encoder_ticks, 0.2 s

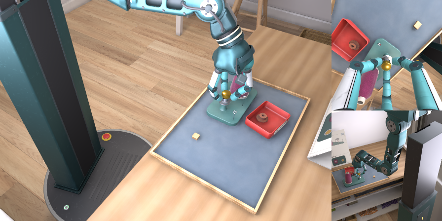R joints -3 2 85 -13 -49 -160, 459 5 849, 0 0 -100, -98 20 0, 27, tips 0 -21 153, 19 11 153, -19 11 153. Torso joints 831. Base. Camera 473 -587 1368, -21 67 -72, 96 29 -1
2008,2076,3016,1903,1489,230,27,0,-21,153,19,11,153,-19,11,153,831,0,0,2048

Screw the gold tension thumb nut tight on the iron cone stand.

2006,2076,3016,1891,1486,249,17,0,-15,153,14,8,153,-14,8,153,831,0,0,2048
